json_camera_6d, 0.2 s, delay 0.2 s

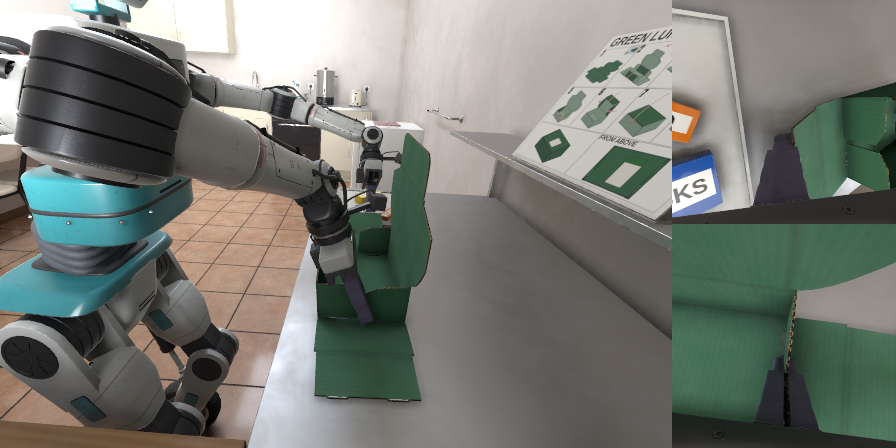R 53 161 598, 34 86 39, -2 42 -91, 3. L 99 -4 953, -4 98 -20, 2 -20 -98, 0. Camera 398, 5 -92 -39
{"right": {"position": [0.053, 0.161, 0.598], "rotation": [0.941, -0.299, -0.161, -0.023, 0.418, -0.908], "gripper": 0.003}, "left": {"position": [0.099, -0.004, 0.953], "rotation": [0.999, 0.043, 0.010, 0.018, -0.201, -0.979], "gripper": 0.000}}

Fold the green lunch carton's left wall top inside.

{"right": {"position": [0.054, 0.171, 0.601], "rotation": [0.943, -0.297, -0.149, -0.022, 0.391, -0.920], "gripper": 0.000}, "left": {"position": [0.101, -0.029, 0.898], "rotation": [1.000, -0.007, 0.021, 0.020, -0.210, -0.977], "gripper": 0.020}}
